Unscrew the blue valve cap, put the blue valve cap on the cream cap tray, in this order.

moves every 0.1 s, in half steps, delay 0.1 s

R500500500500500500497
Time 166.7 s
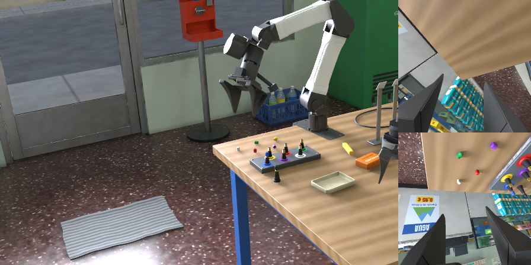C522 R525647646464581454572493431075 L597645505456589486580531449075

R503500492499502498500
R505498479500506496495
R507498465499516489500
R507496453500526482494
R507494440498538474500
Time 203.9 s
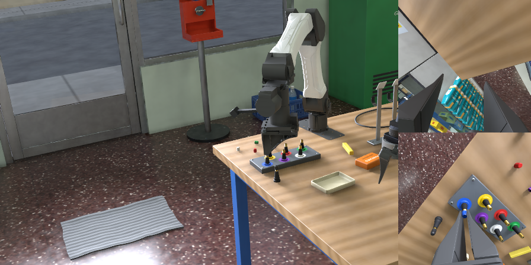C522 R537662604503600504522495597009 L597645505456589486580531449075

hold
hold
R500492500496498505516
R500498500496504505500
R501500502497532504500
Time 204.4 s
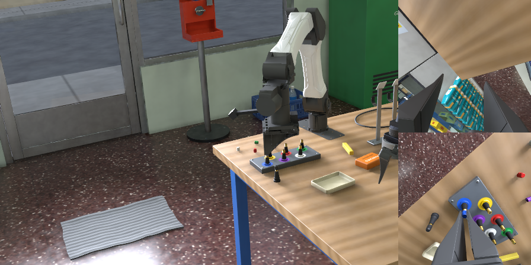C522 R537662604503600505513495599009 L597645505456589486580531449075

R500496500498566505500
R498496496500598504500
R498498492502618504500
R499500494502628504500
R501502497505626504500
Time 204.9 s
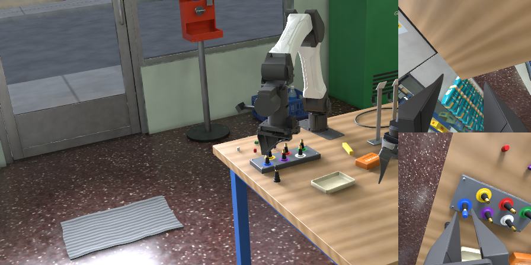C522 R537661605502600502568497573025 L597645505456589486580531449075

R499500498504630503500
R497500499504630503500
R496500500502632504500
R496502502504630503500
R498504501504630503500
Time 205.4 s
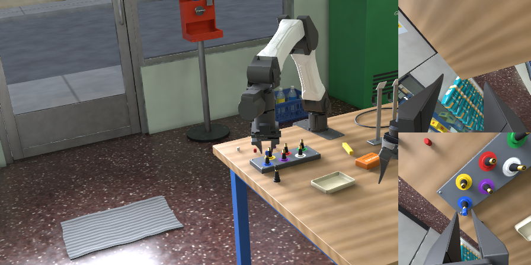C522 R537661604501600502592500461025 L597645505456589486580531449075

R497504499504630503500
R497504499504628503500
R499504503504628503500
R500502504505630504500
R496494502501628506500
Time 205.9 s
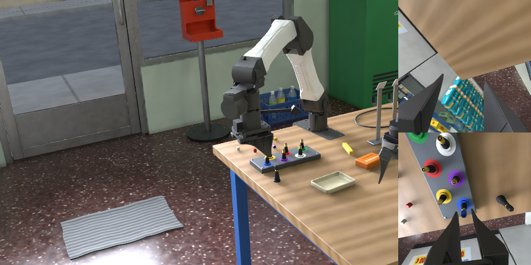C522 R537662603502600503516503401025 L597645505456589486580531449075

R496492500500630509500
R496492500500628509500
R496496500501614506500
R495498503501594506483
R496498505500558504500
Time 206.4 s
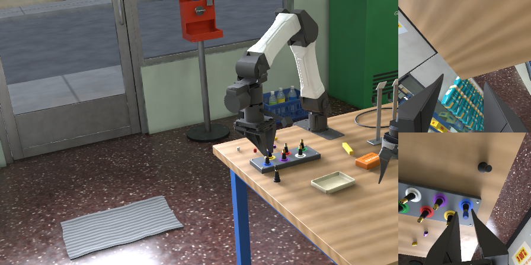C522 R537662603503600503421504439025 L597645505456589486580531449075

hold
hold
R499496503501496502500
R499494503501468502497
R501494502498432501506
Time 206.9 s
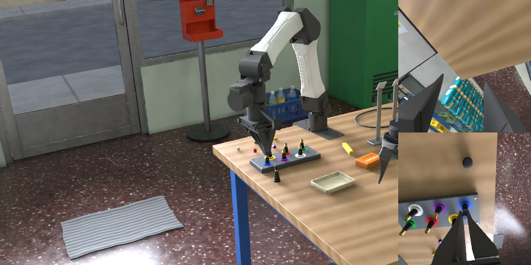C522 R537663603502600503409503458009 L597645505456589486580531449075

R500494500499400498500
R499496503498382496500
R497496504500372496500
R496496505500372496500
R493494504501372497500
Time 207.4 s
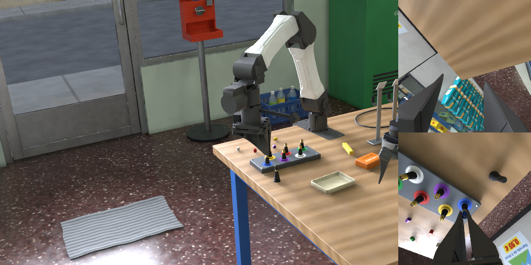C522 R538662603502600502469503405009 L597645505456589486580531449075

R491494505499370498500
R490494503497372499500
R490496503497370499500
R489496501498370501500
R489496501500372500500
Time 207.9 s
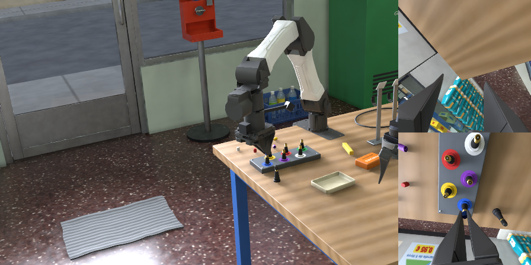C522 R538662604503600502572499430009 L597645505456589486580531449075

R492494502500372500500
R494492501497370499500
R494490501496370500500
R494488501496370500500
R496488500496370500500
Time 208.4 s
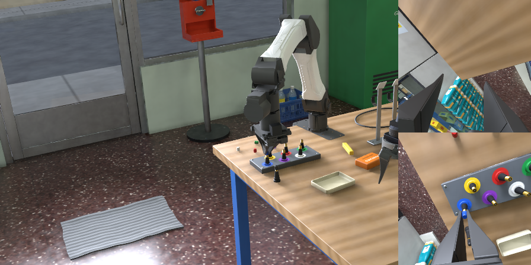C522 R537662604504600504594495533010 L597645505456589486580531449075

R497488499496370500500
R499490498496386500500
R499492498496406500500
R499496498496444502500
hold
